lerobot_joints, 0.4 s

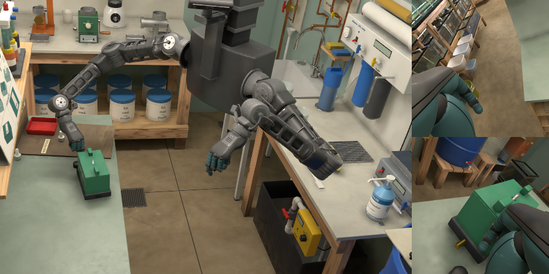R joints 33 66 -56 80 113 -66 -95, 444 -403 86, -1 -1 -100, 1 100 -1, 25, tips 15 20 124, 15 75 125, 6 44 68, -10 40 62. L joints 9 65 17 133 70 -93 30, 426 352 432, -1 -4 -100, -100 9 1, 27, tips 15 -17 124, 16 -75 125, 6 -44 74, -10 -40 66. Torso joints 630. Base. Camera 1422 1078 1342, -66 -52 -54, -68 73 12
{"right_j1.pos": 32.9, "right_j2.pos": 66.3, "right_j3.pos": -55.5, "right_j4.pos": 79.9, "right_j5.pos": 112.6, "right_j6.pos": -66.4, "right_j7.pos": -94.8, "right_grip.pos": 26, "right_thumb_x.pos": 14.7, "right_thumb_y.pos": 19.7, "right_thumb_z.pos": 124.3, "right_index_x.pos": 14.5, "right_index_y.pos": 74.9, "right_index_z.pos": 125.5, "right_middle_x.pos": 6.1, "right_middle_y.pos": 43.8, "right_middle_z.pos": 68.4, "right_ring_x.pos": -10.0, "right_ring_y.pos": 40.2, "right_ring_z.pos": 61.5, "left_j1.pos": 9.0, "left_j2.pos": 65.5, "left_j3.pos": 17.2, "left_j4.pos": 132.9, "left_j5.pos": 70.2, "left_j6.pos": -93.3, "left_j7.pos": 30.1, "left_grip.pos": 28, "left_thumb_x.pos": 15.2, "left_thumb_y.pos": -17.1, "left_thumb_z.pos": 124.4, "left_index_x.pos": 15.5, "left_index_y.pos": -75.1, "left_index_z.pos": 125.2, "left_middle_x.pos": 6.1, "left_middle_y.pos": -43.7, "left_middle_z.pos": 74.1, "left_ring_x.pos": -9.8, "left_ring_y.pos": -40.3, "left_ring_z.pos": 66.3, "t1.pos": 629.5, "forward.pos": 0.0, "left.pos": 0.0, "turn_left.pos": 0.0}

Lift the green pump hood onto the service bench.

{"right_j1.pos": 29.7, "right_j2.pos": 79.8, "right_j3.pos": -55.2, "right_j4.pos": 99.6, "right_j5.pos": 113.5, "right_j6.pos": -44.2, "right_j7.pos": -58.2, "right_grip.pos": 26, "right_thumb_x.pos": 14.9, "right_thumb_y.pos": 18.8, "right_thumb_z.pos": 124.3, "right_index_x.pos": 14.6, "right_index_y.pos": 74.0, "right_index_z.pos": 125.5, "right_middle_x.pos": 6.2, "right_middle_y.pos": 43.6, "right_middle_z.pos": 74.0, "right_ring_x.pos": -10.0, "right_ring_y.pos": 40.2, "right_ring_z.pos": 65.5, "left_j1.pos": 23.4, "left_j2.pos": 62.1, "left_j3.pos": -8.9, "left_j4.pos": 136.5, "left_j5.pos": 61.6, "left_j6.pos": -89.1, "left_j7.pos": 40.5, "left_grip.pos": 18, "left_thumb_x.pos": 15.1, "left_thumb_y.pos": -25.2, "left_thumb_z.pos": 124.5, "left_index_x.pos": 14.7, "left_index_y.pos": -68.1, "left_index_z.pos": 125.3, "left_middle_x.pos": 6.1, "left_middle_y.pos": -43.7, "left_middle_z.pos": 74.0, "left_ring_x.pos": -9.7, "left_ring_y.pos": -40.4, "left_ring_z.pos": 66.6, "t1.pos": 629.2, "forward.pos": 0.0, "left.pos": -0.1, "turn_left.pos": 0.0}
